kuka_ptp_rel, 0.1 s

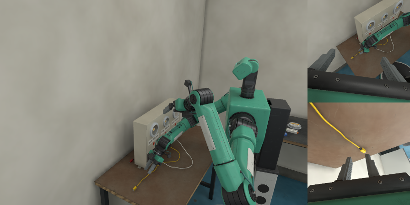R joints 55 1 -81 79 36 -58 30, 593 215 97, 38 46 -80, -77 64 0, 32. L joints 14 81 42 124 -61 90 -18, 388 387 615, 56 -54 -63, -81 -54 -25, 110. Torso joints 742. Camera 206 1312 1048, 28 -88 -38, -95 -31 1

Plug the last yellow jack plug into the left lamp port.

R: PTP_REL {A1 0.52, A2 -2.80, A3 -0.14, A4 -6.45, A5 4.85, A6 3.69, A7 -7.62}
